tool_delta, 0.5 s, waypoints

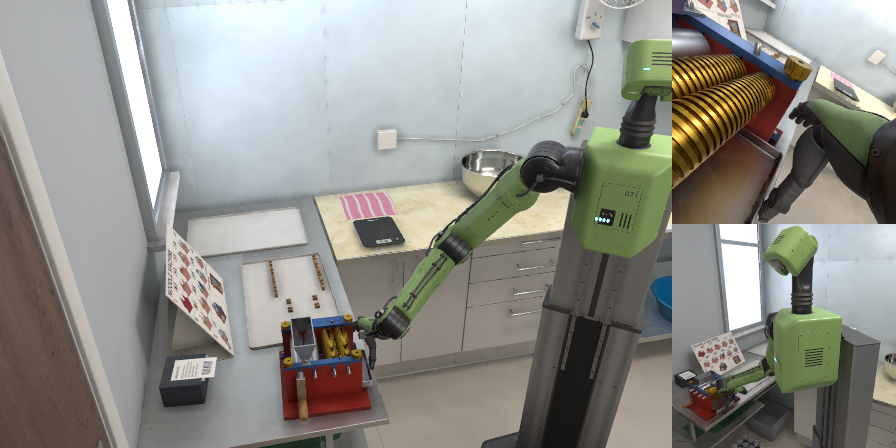R 42 1095 1209, -17 98 5, -28 -10 96, 96, tips 15 -27 114, 21 120 115, 4 121 116, -12 121 112. Base. Camera 1973, -2 49 87, 100 3 0

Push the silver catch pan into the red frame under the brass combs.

R501499501501503501500t500500499i500500500m500500500r500500500 B500500500
